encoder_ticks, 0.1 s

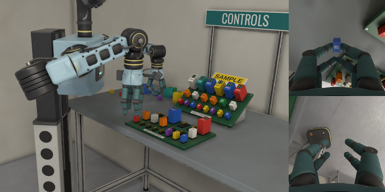R joints 101 102 -76 132 105 -109 128, 297 -384 223, 0 0 -100, -10 -99 0, 36, tips 18 -26 131, 19 26 131, -19 26 131, -19 -26 131. L joints 83 72 -86 131 -93 91 43, 362 247 99, -1 2 -100, 96 -27 -1, 9, tips 19 12 129, 19 -13 130, -19 -6 127, -19 4 127. Torso joints 707. Base. Camera 379 -1309 541, -5 96 -28, 100 6 2
3195,3208,1178,3545,3239,802,3502,36,18,-26,131,19,26,131,-19,26,131,-19,-26,131,2994,2870,1071,3539,987,3079,2537,9,19,12,129,19,-13,130,-19,-6,127,-19,4,127,707,0,0,2048

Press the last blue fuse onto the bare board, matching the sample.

3195,3209,1178,3544,3239,802,3501,36,18,-26,131,19,26,131,-19,26,131,-19,-26,131,3004,2685,1057,3536,988,3087,2612,0,19,-9,118,19,21,108,-19,19,109,-19,-20,109,707,0,0,2048
